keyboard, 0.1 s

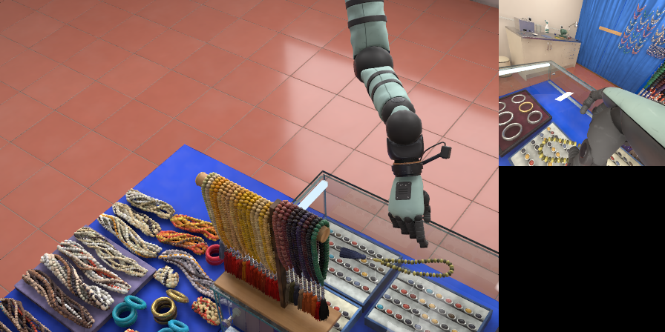R 263 1234 1029, 29 95 -11, -34 0 -94, 37, tips 15 11 115, 24 82 116, 5 43 74, -11 40 66, -27 38 59. Base. Camera 1360, -7 69 72, 100 10 0

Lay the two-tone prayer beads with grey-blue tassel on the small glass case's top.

> r4 s1 k1 l1
